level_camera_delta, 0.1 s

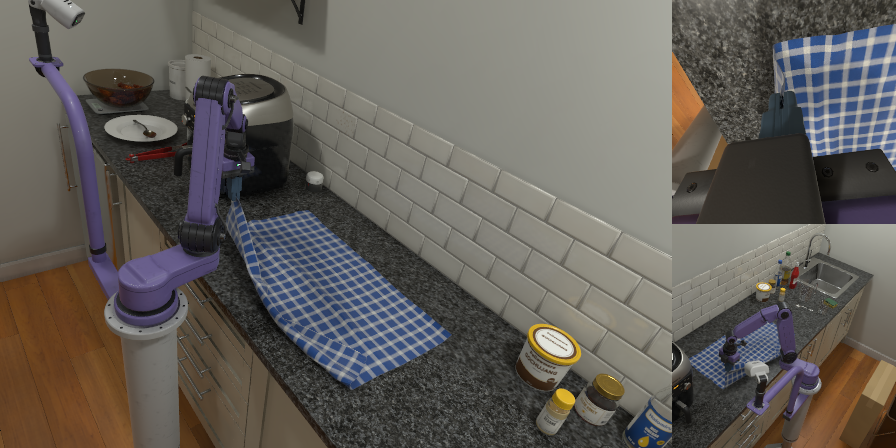R -184 675 1161, 1 100 2, 79 -2 62, 2. Camera 809, 9 53 84, 99 -16 0

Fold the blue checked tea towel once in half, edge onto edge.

R540493531501493499498
